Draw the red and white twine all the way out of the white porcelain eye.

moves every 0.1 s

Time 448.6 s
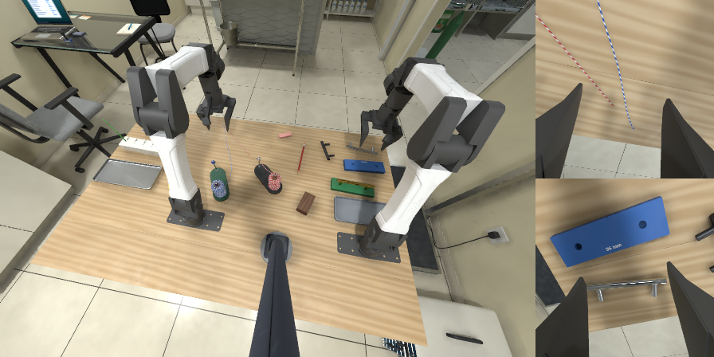C560 R597633356499600498401499517075 L451634383500600498402500518075

hold
L507498494500497500500
L518496485500493500494
L530493474501488501500
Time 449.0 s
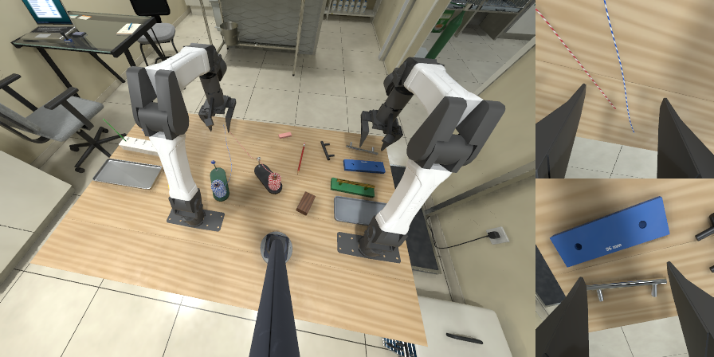C560 R597633356499600498401499517075 L453634381500600498401501515069

L540490466501484502496
L547489461502481502500
L549490459502480501496
L549493457501479501500
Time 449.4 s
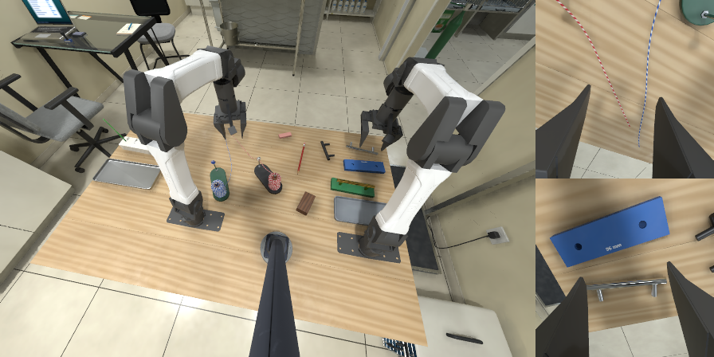C560 R597633356499600498401499517075 L470630367499600500400499492061

L548495456501479502497
L548497457501479502500
L548499457501479502496
L548501457501479502500
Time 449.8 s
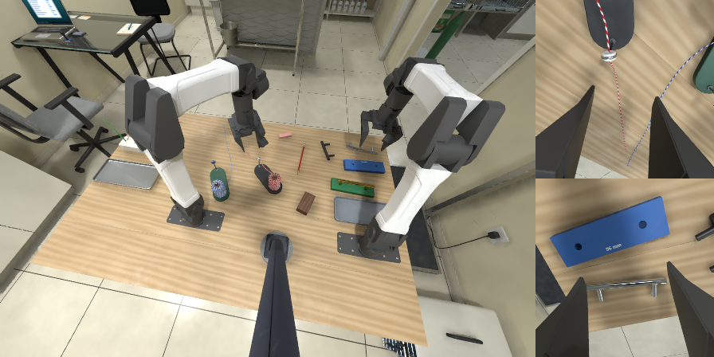C560 R597633356499600498401499517075 L487630353497600501405498468054

L547503456501479502500
L542504460501482502500
L534503467501485502500
L523502478501490501500
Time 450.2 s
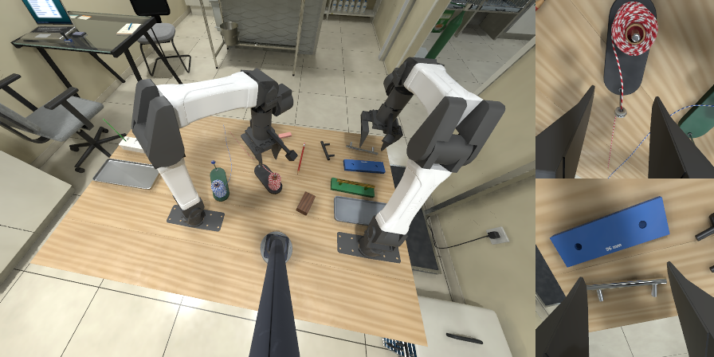C560 R597633356499600498401499517075 L501631340496600501414497449054

L512502488500494501497
L505502495500498501497
hold
hold
hold
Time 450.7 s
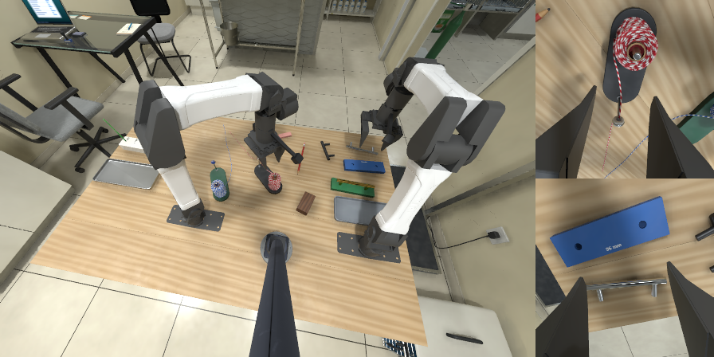C560 R597633356499600498401499517075 L503631338496600501416497446051

L498505504502500505495
L495511508505500509485
L493520513508500514500
L491527516509501517495
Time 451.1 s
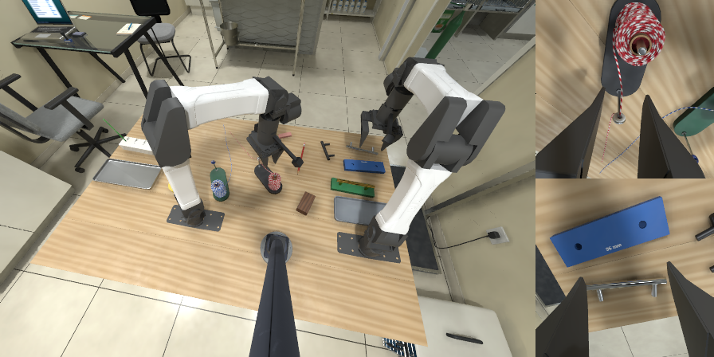C560 R597633356499600498401499517075 L501635341485599507416491446031

L491534515508502517500
L493538513507502515500
L495537509506502510500
L497533506505501506494
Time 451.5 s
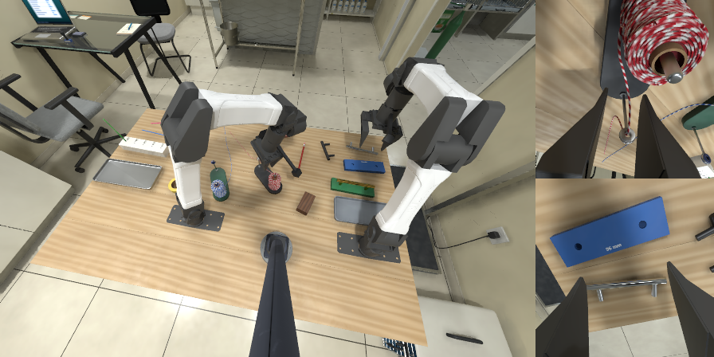C560 R597633356499600498401499517075 L499647345470594516417482447025

L501524505505501502500
L506517506505502498496
L511510509506503491500
L515506511506504486496
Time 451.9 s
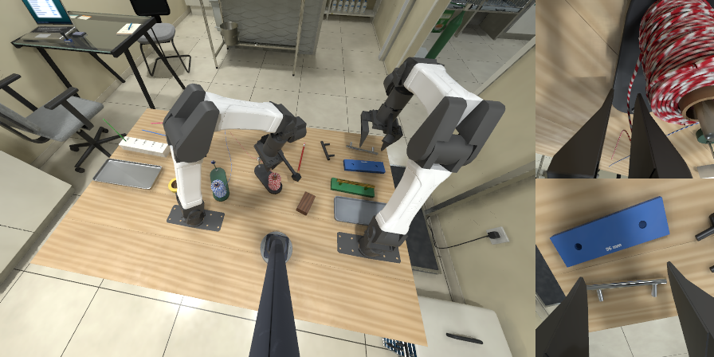C560 R597633356499600498401499517075 L501653348475594522415490448017

L519502511506505481500
L521499513506504479500
L520498513505503477500
L519498513504503477500
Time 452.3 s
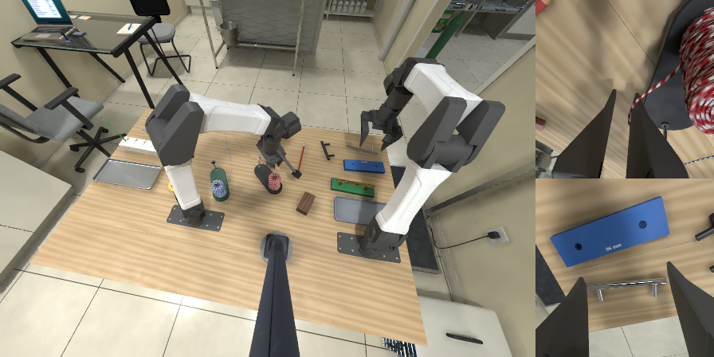C560 R597633356499600498401499517075 L509653352500596528414514452017

L519496512504503477500
L520495512504503477500
L520492512504503477500
L520491512505503478500
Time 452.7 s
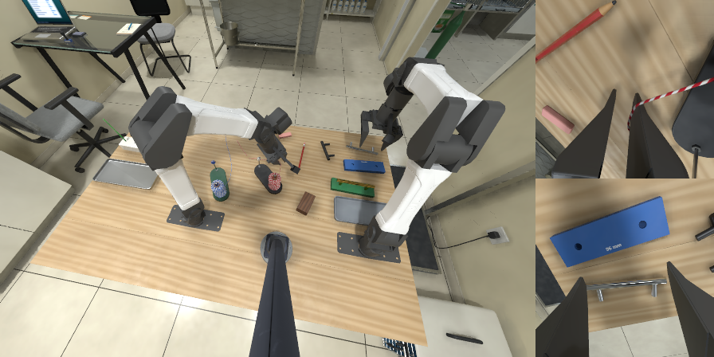C560 R597633356499600498401499517075 L515652355527591531419539455017

L520488512506503478500
L520486511506503478500
L520483512507502478500
L521480512508502478500
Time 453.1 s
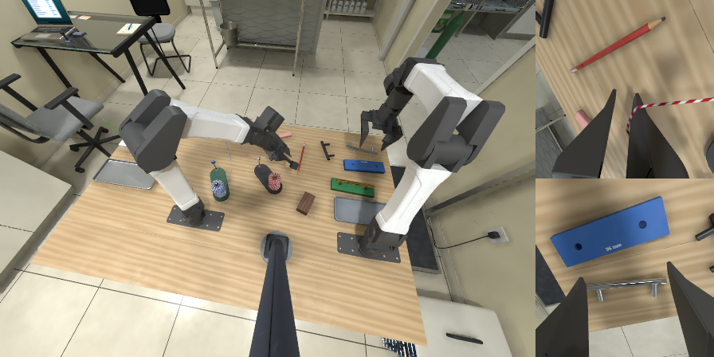C560 R597633356499600498401499517075 L522648359549579536431561461017

L521475513510501478500
L520469512511500478500
L518464511511499478500
L516459510512499479500
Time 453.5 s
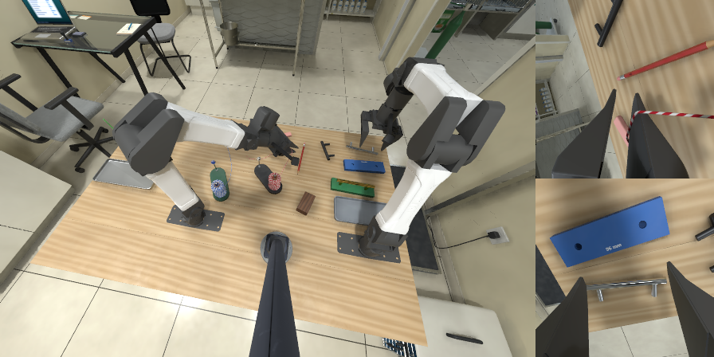C560 R597633356499600498401499517075 L529638362567560543449580469017

L512455508512499479500
L509451506512499479500
L505450502512500480500
L502448500512500482500
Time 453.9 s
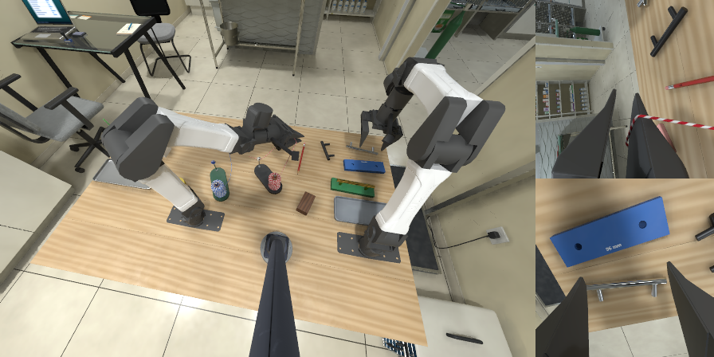C560 R597633356499600498401499517075 L532623364578537550468593480017

L498448498511500484500
L496450498509500486500
L494455496508500488500
L493462495506500490500
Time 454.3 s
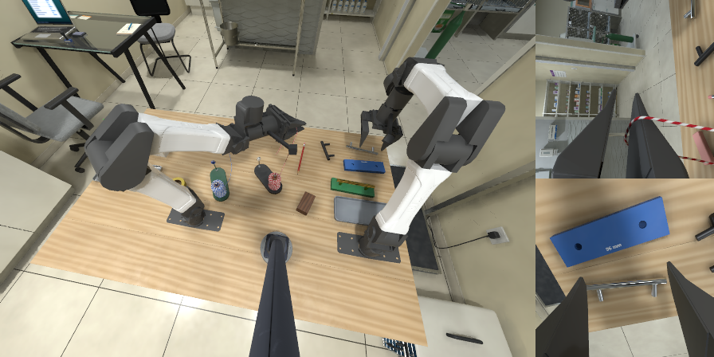C560 R597633356499600498401499517075 L531608363583520553483598490017

L494475496
hold
hold
hold
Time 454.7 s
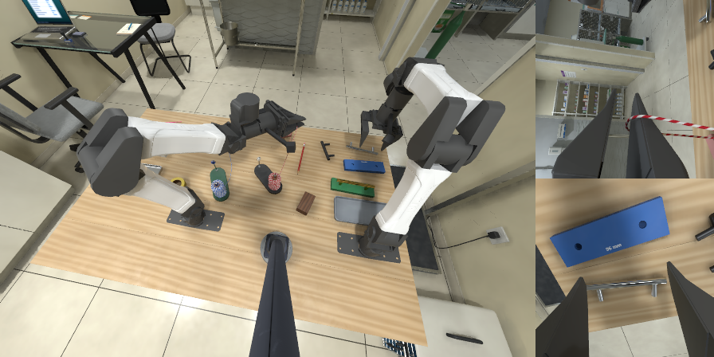C560 R597633356499600498401499517075 L530603362583516553486599492017

hold
hold
hold
hold
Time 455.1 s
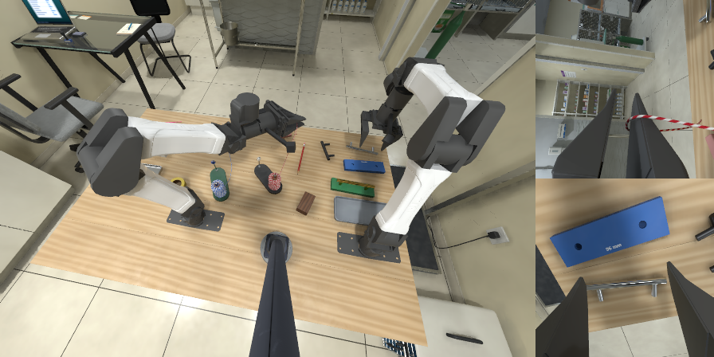C560 R597633356499600498401499517075 L530603362583516553486599492017

hold
L503509504497500505483
L507521508493500511500
L508534512488499517500
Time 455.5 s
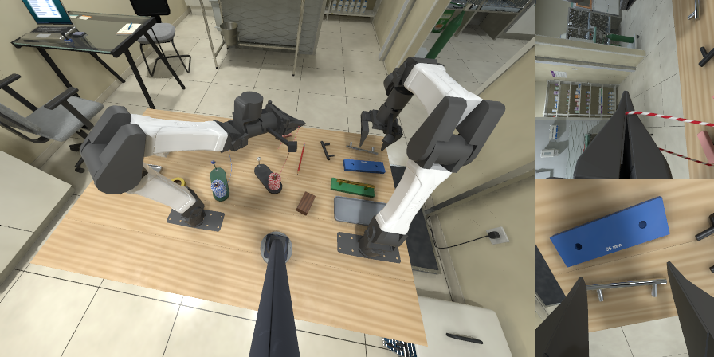C560 R597633356499600498401499517075 L531606363582522552481598489000

L506543512485499521500
L503549509484499524500
L500552505484500525500
L497552504484499526500
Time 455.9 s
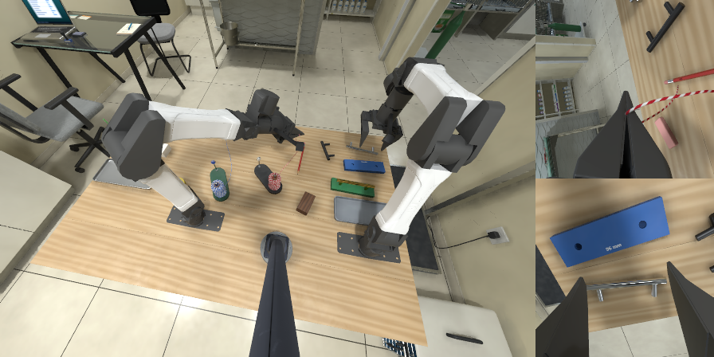C560 R597633356499600498401499517075 L533624366570555545453584471000

L497551501483500525500
L495549501483499525500
L495547498483500525500
L494544497484500525500
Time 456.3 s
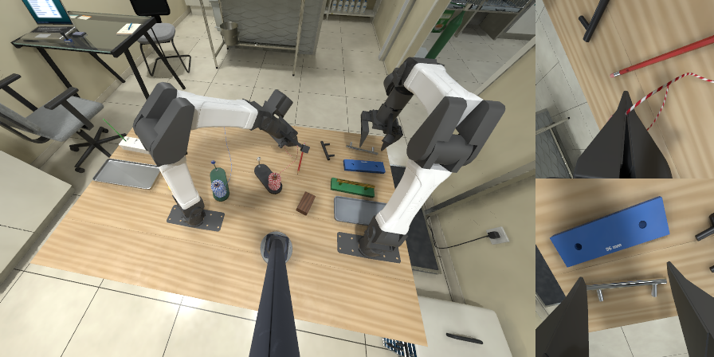C560 R597633356499600498401499517075 L531640366549581532432559456000

L494541496485500525500
L494535496487500521500
L495527496489500517500
L497517497493500510500
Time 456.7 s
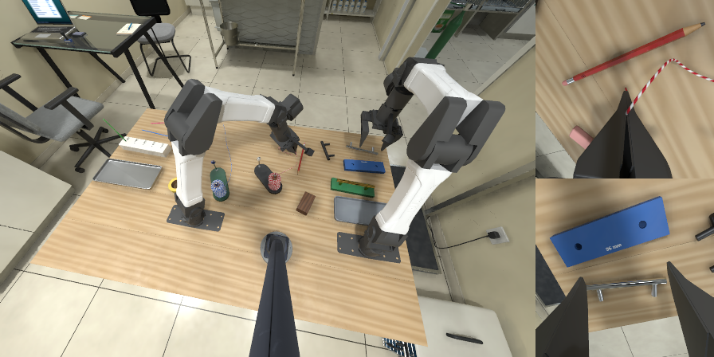C560 R597633356499600498401499517075 L529651365528594519421534449000

hold
hold
hold
hold
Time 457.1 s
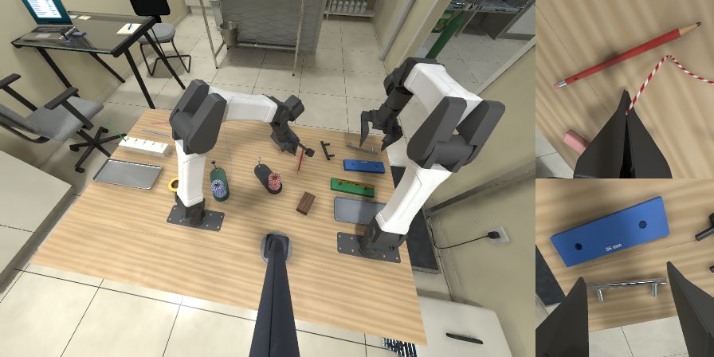C560 R597633356499600498401499517075 L529652364527595518420532449000

hold
hold
hold
L501501500500500501540
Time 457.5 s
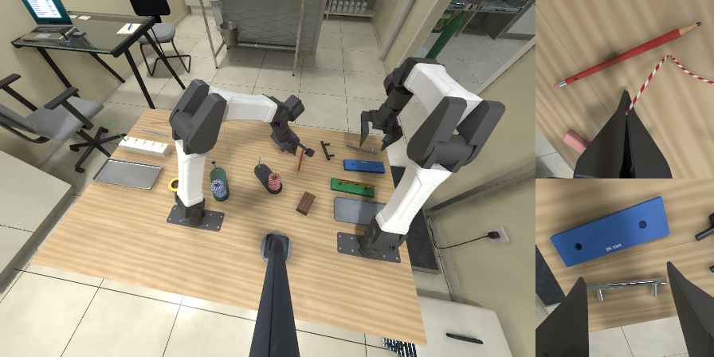C560 R597633356499600498401499517075 L529652364527595518420532449000

L501501500500500501540
L501501499500500501540
L500502499500500501535
hold
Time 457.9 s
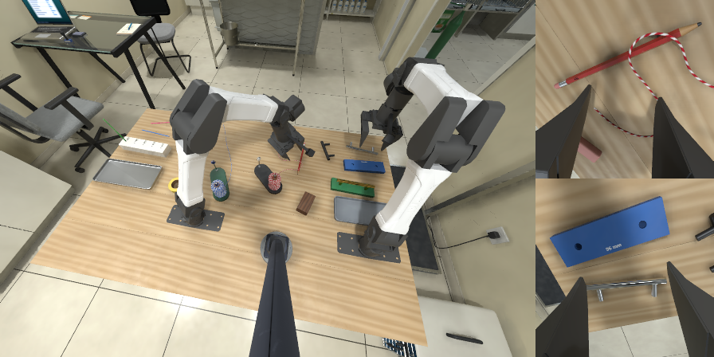C560 R597633356499600498401499517075 L529652364526595518420532449060

hold
L500501498498501502500
L498498497496500506500
L497491494494500509500
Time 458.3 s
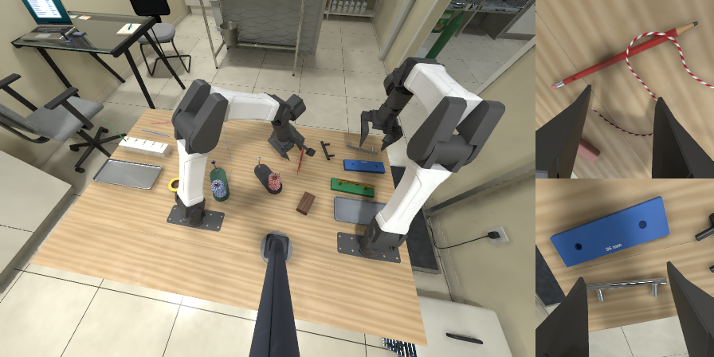C560 R597633356499600498401499517075 L528652364523596516419527448060

L494482492495500508500
L493472488496500506500
L493464484
L494458483
